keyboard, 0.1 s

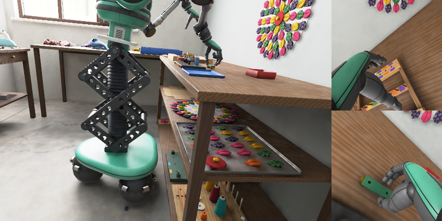R 287 80 1222, 0 100 0, 99 0 11, 36, tips 15 21 124, 23 73 125, 7 72 126, -10 41 66, -22 39 59. L 198 -135 1587, 0 100 0, -100 0 -10, 96, tips 15 12 123, 21 -106 124, 4 -106 125, -13 -107 122, -28 -104 102. Base. Camera 916, 3 31 95, 100 -9 0

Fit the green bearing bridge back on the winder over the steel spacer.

R> f4
